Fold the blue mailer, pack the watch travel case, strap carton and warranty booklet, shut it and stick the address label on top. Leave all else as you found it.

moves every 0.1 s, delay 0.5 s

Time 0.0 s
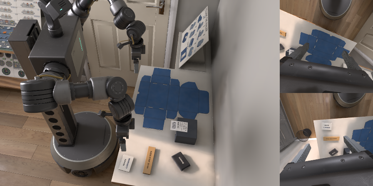C550 R485725374500600500501500600110e424642364 L496721484500600500500500600110e454629536

hold
R500498500 L500498500
R500494500e500494500 L500494500e500494500
R500488500e500488500 L500489500e500488500
R499483501e500482499 L500483501e501482500
R499478501e500479500 L499478501e500478500
R500473500e499475501 L499473501e498476501
R500472500e499475502 L500472500e498476501
R500474500e499476502 L500474500e498477500
R500478501e500478500 L500478500e500478500
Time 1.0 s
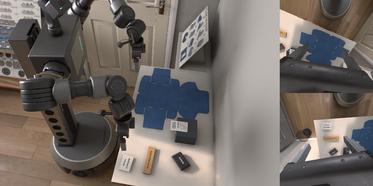C550 R485722374500600500501500600110e424640364 L496718484500600500500500600110e454627535

R500479500e500478500 L500479500e500478500
R500478500e500478500 L500478500e500478500
R500478500e500479500 L500479500e500478500
R500478501e500479500 L500479501e500479500
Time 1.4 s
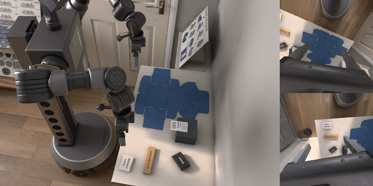C550 R485712374500600500501500600110e424630364 L496708484500600500500500600110e453618536

R500479501e500479500 L500480501e501479500
R500479500e500479500 L500479500e500479500
R500479500e500479500 L500478500e500478500
R500478500e500479500 L500478500e500478500
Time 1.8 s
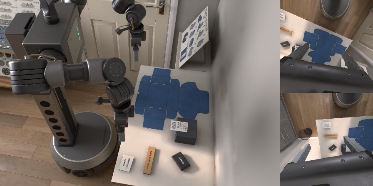C550 R485704374500600500501500600110e424621364 L496700484500600500500500600110e453609536

R500479500e500479499 L499479501e501479500
R499479500e500479500 L499479501e501478500
R500478500e500478500 L500478500e500478500
R500477501e500478500 L500478500e500478500
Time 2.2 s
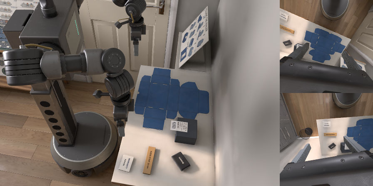C550 R485694374500600500501500600110e424612364 L496690484500600500500500600110e453600536

R500479501e500479500 L500479500e500479500
R500483500e501481499 L500482500e501480500
R500488500e501484498 L500487500e503483499
R500494500
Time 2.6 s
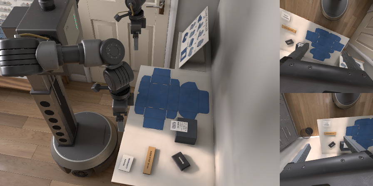C550 R485686374500600500501500600110e424604364 L496683484500600500500500600110e453591536

hold
hold
hold
hold
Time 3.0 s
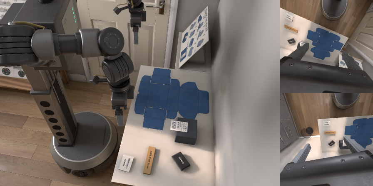C550 R485677374500600500501500600110e424595364 L496673484500600500500500600110e454582536

hold
B500500505
B500500516
R500499501 B500500532
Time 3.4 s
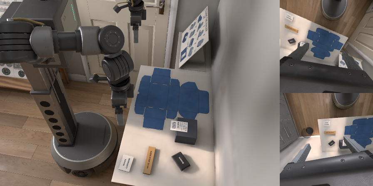C550 R485676374500600500501500600110e424593364 L496672484500600500500500600110e454580535

R501499503 L501500503 B500500545
R502499504 B500500557
B500500564
L500499503 B500500570
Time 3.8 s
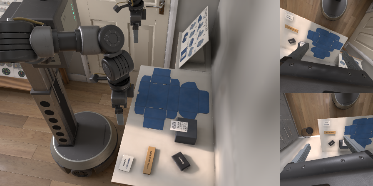C550 R485676374500600500501500600110e425593364 L496672484500600500500500600110e454580536

R499499501 L499499501 B500500573
B500500570
B500500565
B500500558
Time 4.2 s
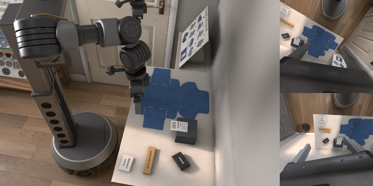C550 R501676389500600500487500599110e442593371 L497672499500600500487500599110e448580545

R500500499 B500500548
B500500536
R499500497 B500500522
L500499497 B502500508
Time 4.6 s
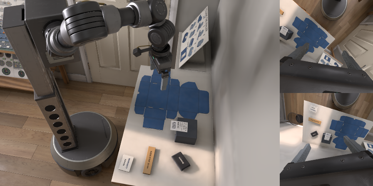C550 R519675414500600500469500595110e468592387 L495671521500600500469500595110e437580558

R499500497 B512500500
B527500499
B541500499
B548500499
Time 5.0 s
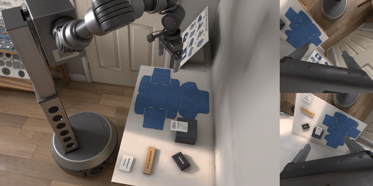C550 R531675438500600500453500589110e483592401 L489671540500600500453500588110e427580566

L508504506 B546500500
B538500500
B523500500
B507500497
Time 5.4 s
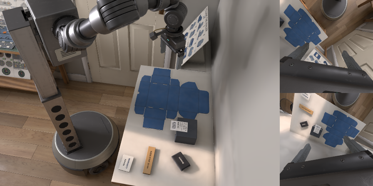C550 R535675442501600501451500587110e489593404 L491670543501600500451500587110e431580569

B500500489
B499500477
R496498497 B499500464
R505502501 B499500453
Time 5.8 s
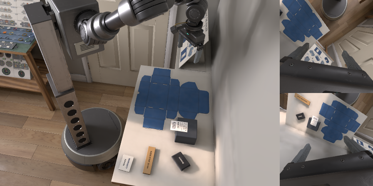C550 R555676453499600500451500587110e506593414 L510672554499600500451500587110e448580578

R508504502 L509504502 B500500444
R504502500 B501500436
B501500429
B500500426
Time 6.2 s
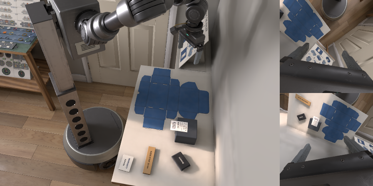C550 R554675451500600500453500588110e504593411 L512671552500600500453500588110e451580577

R495498498 L495498498 B499500424
B499500426
B500500428
B501500433
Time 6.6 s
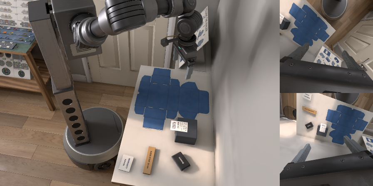C550 R545676429500600500467500594110e487593396 L519672536499600500467500594110e462580569

B500500441
R499499501 B500500450
B500500461
R500499502 L500499502 B500500472
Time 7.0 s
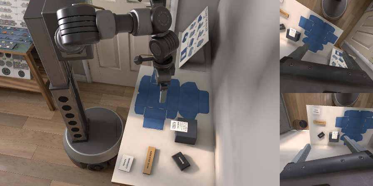C550 R517675396500600500492500600110e458593381 L519671506500600500492500600110e474580554

L502500503 B500500486
R504500503
L502501503
hold
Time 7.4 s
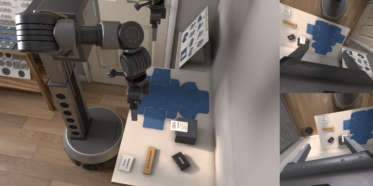C550 R496676377500600500510500599110e434593373 L518672485500600500510500599110e481580541

hold
hold
hold
hold
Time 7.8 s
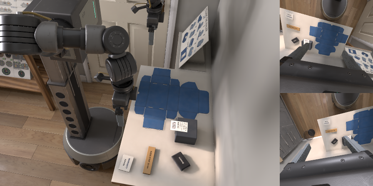C550 R488675373500600500516500599110e426593372 L516671479500600500516500599110e482580537

hold
hold
L500500500500499500500
L500501500500498500500
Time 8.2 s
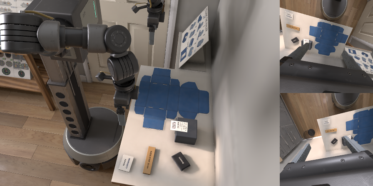C550 R489675373500600500516500599110e427593372 L516671480500600500515500599110e482580538

L500504500500495500500
L501506500499492500500
L503508500499489500500
L504510500499487500500
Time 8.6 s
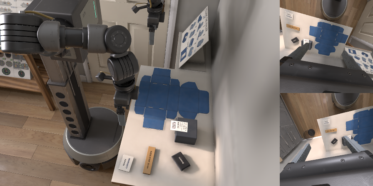C550 R489675373500600500516500599110e427593372 L516672480500600500515500599110e482580538

L504512500499484501500
L503514500499481501500
L504516500499479500500
L504518500499477500500e512510500
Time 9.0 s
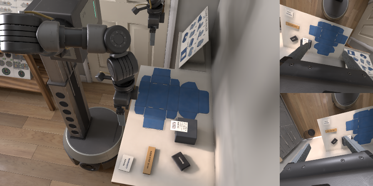C550 R489675373500600500516500599110e427593372 L516673480500600500509500600110e484581538

L504520500499474501500e513511500
L504522501499471501500e516514501
L504523501499469501500e518516502
L504525502499468501500e518517503
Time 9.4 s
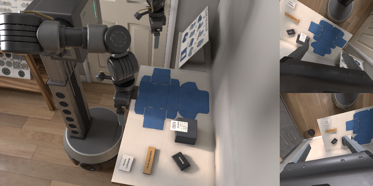C550 R489675373500600500516500599110e427593372 L518678480499600498486502599110e488584538

L504526502499466501500e518518503
L503527503499464502500e519520503
L502528503499462502500
L502530504499461502500
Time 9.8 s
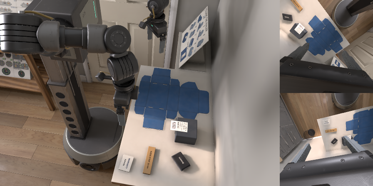C550 R489675373500600500516500599110e427593372 L520686480499600497452502587110e494589538

L501531504500460501500
L500531505500459501500
L499531505500458502500
L499532507500458502500
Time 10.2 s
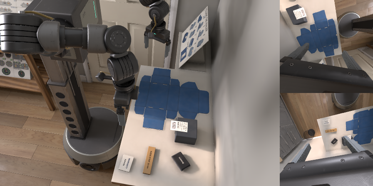C550 R489675373500600500516500599110e427593372 L521697480499600495416502555110e502597539

L498532507500458502500
L496532508500457501500
L496531508500457501500
L495531509500457501500
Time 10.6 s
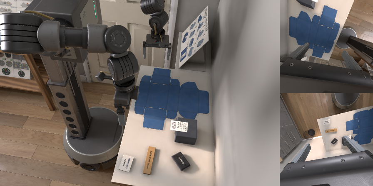C550 R489675373500600500516500599110e427593372 L522709482500600494400500501110e510607540

L494531509500458501500
L493531509500458501500
L492529509500458501500
L492528509500459500500
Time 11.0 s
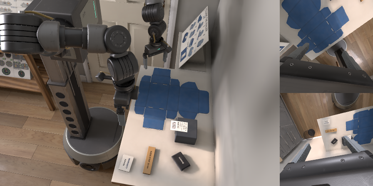C550 R489675373500600500516500599110e427593372 L521722485500600494417497444110e517620542

L491527509499461500500
L491526510499462500500e506532507
L491524510499464500500e505533508
L490523509500465500500
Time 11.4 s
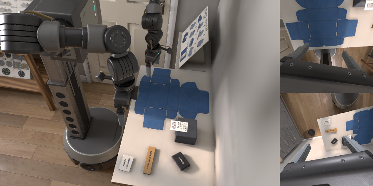C550 R489675373500600500516500599110e427593372 L519735488502600495464496407110e521633544

L490522509500467500500
L491520509499468500500
L491519508499470500500e501527508
L491517508499472500500
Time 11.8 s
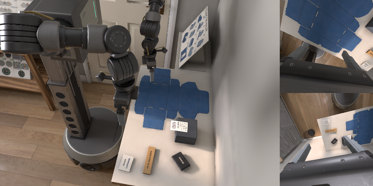C550 R489675373500600500516500599110e427593372 L515746492504600496519495402110e524645546

L491516507499475500500
L491515507499477499500
L492513506499479499500
L493511505499481500500e498518504
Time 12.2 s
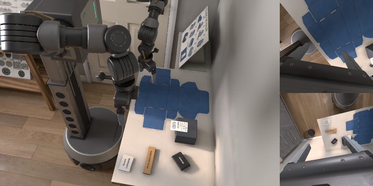C550 R489675373500600500516500599110e427593372 L511756496505600497563495422110e525657548

L494509505499483500500e498517505
L494508504499486500500e498514503
L495507504500489500500e498510501
L496505503500491500500
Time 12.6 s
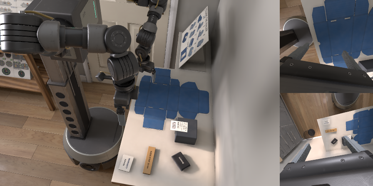C550 R489675374500600500516500599110e427593372 L508762499506600498587493450110e525666550

L497503502500493500500
L498502501
L500501500500498499500
L500500500
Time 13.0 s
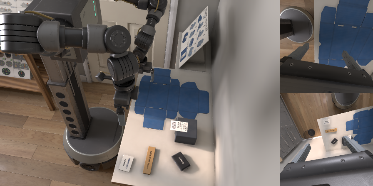C550 R489675373500600500516500599110e427593372 L505766501507600498596493473110e524673551

L500500500500500500500
hold
hold
hold
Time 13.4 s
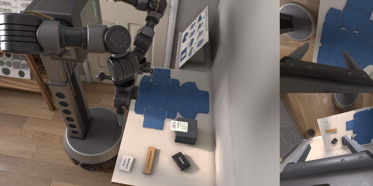C550 R489675373500600500516500599110e427593372 L504768501507600499598493483110e523675552

R500502500
R499506500502499499500
R498512500504499498500e494508493
R497518499505499497500e491511490
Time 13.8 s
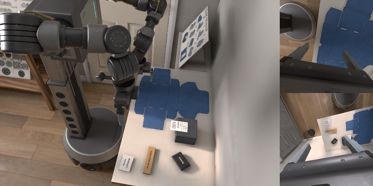C550 R489675373500600500516500599110e427593372 L504768501508600499598492484110e523675551

R496522498506499496500e488515487
R496525497506500494500e484520483
R497527495507502493500e480525481
R499527491507505491500e477529480
R501528486506508489500e473535479
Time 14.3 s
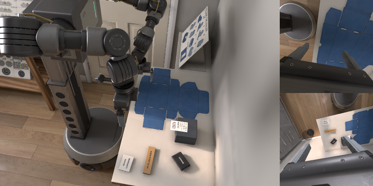C550 R489677374501600502515498599110e426594371 L504768501508600499598492484110e523675551

R503529483505511488500e472540479
R506532482505513488500e474546480
R510536484505514488500e477551481
R514540488506514488500
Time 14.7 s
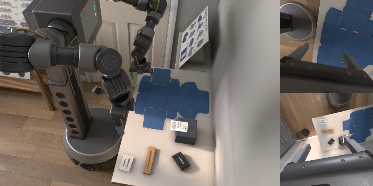C550 R487688372509599511515487598110e420602364 L504768501508600499598492484110e523675551

R519544495507514488500e487562486
R525547504507512489500e496568489
R530550514507509490500e506569492
R534551524507505492500e515568497
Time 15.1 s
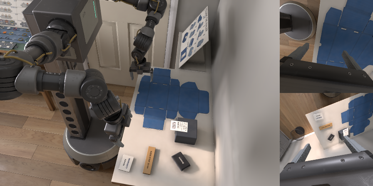C550 R488700366526595517525476594110e409618356 L504768501508600499598492483110e523675551

R538552536507499493500e525567502 L500500501
R540551546505492494500e534563507
R538551556503486496500e541558512
R538549567502480496500e549553517
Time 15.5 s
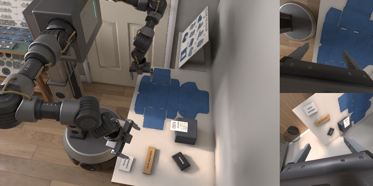C550 R496718363545587520537462585110e404643350 L504768501508600499598492483110e523675551

R536543574500474495500e554547522
R534538579499470494500e559541528
R531532581497469493500e561532532
R529525582496468492500e562523535
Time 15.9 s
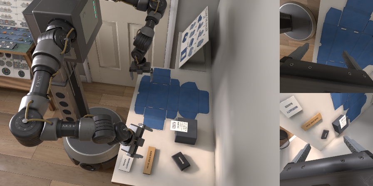C550 R511739377552580528532450581110e414670350 L504768501508600499598492483110e523675551

R526519581494467491500e562515537
R523513578493467490500e560508540
R519508571492468490500e556501541
R516505565492469489500e552496541
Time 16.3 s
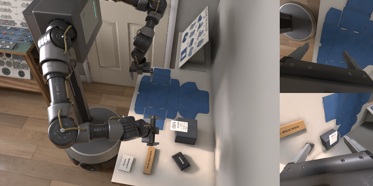C550 R526758406545577546500448586110e436691359 L504768501508600499598492484110e523675551

R517506565493469489500e552494545
R515502554492472490500e544488541
R512498544492474490500e537486538
R508497536492477490500e531486534
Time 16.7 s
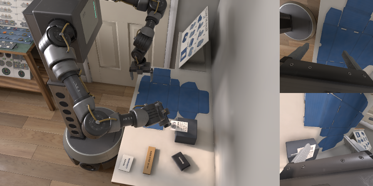C550 R536766436531576557460456580110e461698375 L504768501508600499598492484110e523675551

R507496530492479491500e526485531
R507496525493482492500e522486528
R508497520494485493500e518487524
R507497516495488494500
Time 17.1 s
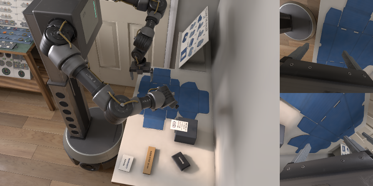C550 R543768464516579558420476555110e481695392 L504768502508600499598492484110e523675551

R504497511496492496500
R502498506497495498500
hold
R500499501499499499500
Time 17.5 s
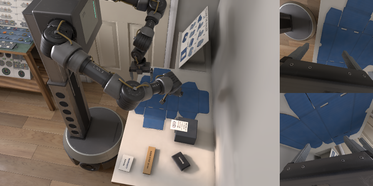C550 R546767477510584554405492530110e492689405 L504768501508600499598492484110e523675551

hold
R500500500500500500500
hold
R499503500500500500492 L500501500500500500483
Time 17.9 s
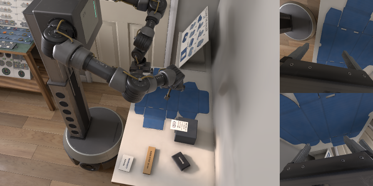C550 R548766482508586550402499517110e497686411 L504768502508600499598492484110e523675551

R498519501 L499508500e500500499
R497538502500500500490 L499515501500500500466e499501496
R497548502 L499519502e498505497
R498548501 L499520502500500500473e497511500
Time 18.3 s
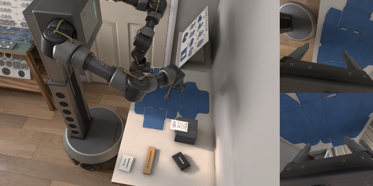C550 R548766482508587549401500517110e497685412 L504768501508600499598492483110e523675551

R499538500 L498522502e496515501
R499528501 L498524502499501500496e496516502
R500518500 L499527501e494519501
R500513500 L499528501500500500500
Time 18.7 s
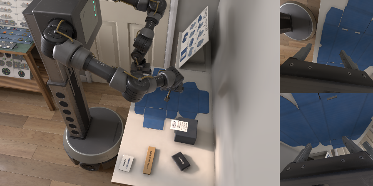C550 R548773483508587549401500516100e496689414 L503771502508600499598492484087e523676550

L500520500
hold
hold
hold
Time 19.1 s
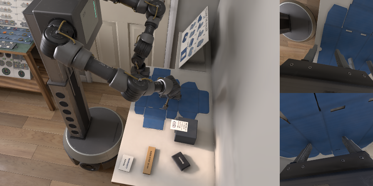C550 R547788483508587549401500516100e494698422 L503779502508600499598492483058e522681550

L501500500
hold
L502501500
L503501500
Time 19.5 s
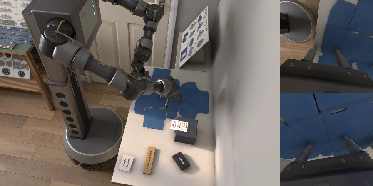C550 R547790483509586550401500516099e494698423 L502788502508600499598492483058e519687550

hold
hold
hold
R500511500 L503505497
